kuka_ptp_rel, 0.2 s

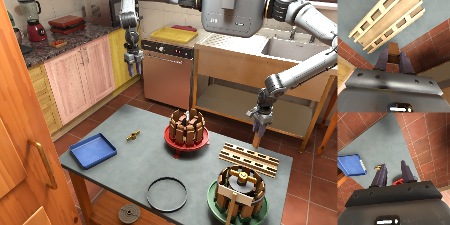R joints 103 82 -120 122 -75 -7 56, 334 -416 1101, 0 0 -100, -95 30 0, 40. L joints 74 56 -123 116 -49 -27 -84, 300 288 935, 0 0 -100, -72 -70 0, 33. Torso joints 782. Base. Camera 1360 367 1731, -72 -40 -58, -48 87 0

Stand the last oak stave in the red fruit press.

R: PTP_REL {A1 -0.03, A2 -0.05, A3 -0.02, A4 -0.01, A5 0.06, A6 -0.01, A7 0.03}
L: PTP_REL {A1 4.83, A2 -4.51, A3 0.93, A4 4.85, A5 -6.97, A6 0.94, A7 2.34}
L: GRIP(0.5)
